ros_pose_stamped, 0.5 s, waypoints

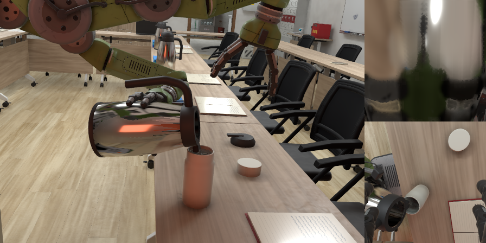R 583 27 298, -20 16 -97, 96 -16 -23, 126, tips 18 -74 147, 18 74 147, -18 74 147, -18 -74 147. L 342 -10 178, -35 -91 -23, -21 -16 96, 116, tips 18 63 148, 18 -70 146, -18 -72 145, -18 65 147. Camera 348 -846 465, 10 95 -31, 99 -8 7
right_pose: {position: {x: 0.5834, y: 0.0266, z: 0.2979}, orientation: {x: -0.760, y: -0.637, z: 0.024, w: 0.128}}
right_gripper: {position: 0.1261}
right_thumb: {thumb_x: 0.0184, thumb_y: -0.0738, thumb_z: 0.1467}
right_index: {index_x: 0.0184, index_y: 0.0736, index_z: 0.1467}
right_middle: {middle_x: -0.0184, middle_y: 0.0737, middle_z: 0.1467}
right_ring: {ring_x: -0.0184, ring_y: -0.0737, ring_z: 0.1467}
left_pose: {position: {x: 0.3425, y: -0.0096, z: 0.1781}, orientation: {x: 0.759, y: -0.197, z: -0.071, w: 0.616}}
left_gripper: {position: 0.1165}
left_thumb: {thumb_x: 0.0183, thumb_y: 0.0626, thumb_z: 0.1480}
left_index: {index_x: 0.0184, index_y: -0.0699, index_z: 0.1456}
left_middle: {middle_x: -0.0184, middle_y: -0.0724, middle_z: 0.1447}
left_ring: {ring_x: -0.0184, ring_y: 0.0647, ring_z: 0.1475}

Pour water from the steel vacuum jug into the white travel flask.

right_pose: {position: {x: 0.5829, y: 0.0266, z: 0.2982}, orientation: {x: -0.760, y: -0.637, z: 0.024, w: 0.127}}
left_pose: {position: {x: 0.3344, y: -0.0075, z: 0.1578}, orientation: {x: 0.735, y: -0.286, z: 0.051, w: 0.612}}
left_gripper: {position: 0.1018}
left_thumb: {thumb_x: 0.0184, thumb_y: 0.0332, thumb_z: 0.1500}
left_index: {index_x: 0.0184, index_y: -0.0131, index_z: 0.1452}
left_middle: {middle_x: -0.0184, middle_y: -0.0136, middle_z: 0.1453}
left_ring: {ring_x: -0.0184, ring_y: 0.0128, ring_z: 0.1454}
